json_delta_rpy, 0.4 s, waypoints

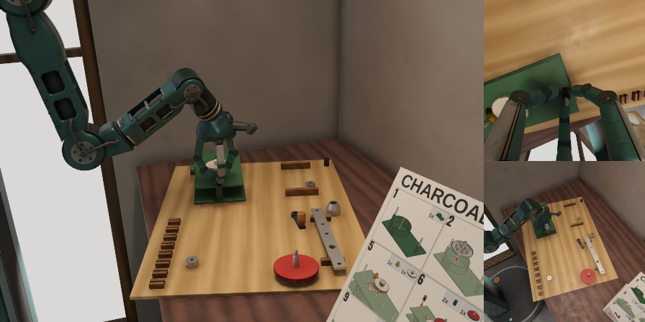R 441 17 83, -1 -4 -100, -87 -48 3, 25, tips 0 -20 152, 19 11 153, -18 10 152. Base. Camera 241 -1107 562, 21 91 -37, 97 -25 -5

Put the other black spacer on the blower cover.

{"arm": {"position": {"x": 13.2, "y": 3.9, "z": 37.2}, "rotation": {"roll": 0.0, "pitch": 0.0, "yaw": 0.2}, "thumb": {"thumb_x": 0.0, "thumb_y": -0.9, "thumb_z": 0.5}, "index": {"index_x": -0.5, "index_y": -0.4, "index_z": 0.0}, "middle": {"middle_x": -0.4, "middle_y": 0.0, "middle_z": 0.1}}}
